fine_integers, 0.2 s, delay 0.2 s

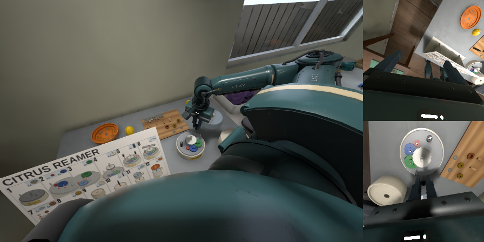R 314 -355 944, 1 0 -100, 95 31 1, 13. L 505 314 1252, 0 0 -100, 0 -100 0, 110. Base. Head -42 48. Camera 88 -53 1389, 50 -45 -74, -67 -74 0
31353,-35528,94413,18441,25328,132,1298,50497,31356,125214,31400,17,-13,11000,0,0,0,-7339,8381

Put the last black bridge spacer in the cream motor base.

29136,-36357,92815,17702,25906,63,0,50515,31358,125207,31409,17,-7,11000,-21,3,-1,-7333,8378
